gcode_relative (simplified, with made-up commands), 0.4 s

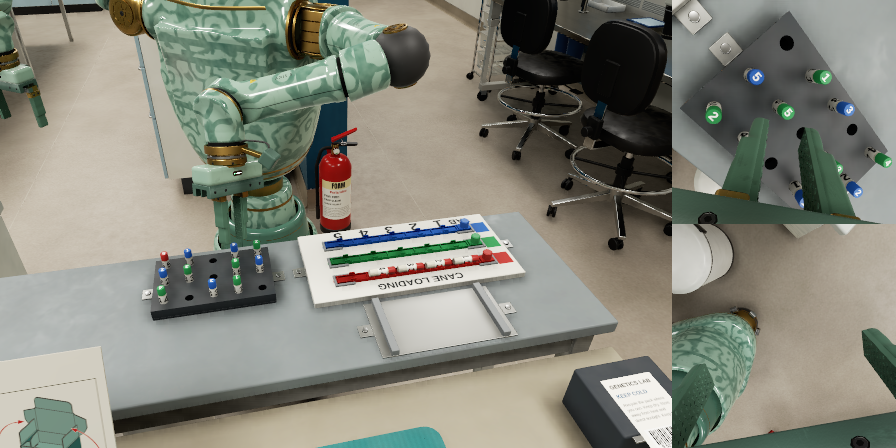R 319 -431 966, 0 -1 -100, 0 -100 1, 110. L 497 254 942, 30 15 -94, 92 -31 25, 24. Base. Camera 1077 692 1457, -75 -32 -57, -39 92 0

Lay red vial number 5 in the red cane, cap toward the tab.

T2 G91 G1 X22.6 Y-66.4 Z-5.9 A13.3 B0.1 C-9.7 S24.0
